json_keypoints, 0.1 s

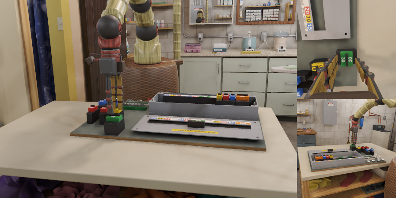R 770 -223 109, 0 0 -100, 92 -39 0, 52. Camera 1852 -234 410, -96 12 -25, 13 99 -3
{"arm": {"points": [769.2, -223.3, 229.1, 736.5, -208.9, 109.0, 802.7, -236.6, 109.1]}}

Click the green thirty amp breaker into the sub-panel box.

{"arm": {"points": [770.9, -223.6, 210.7, 738.0, -209.8, 90.7, 804.2, -237.6, 90.8]}}
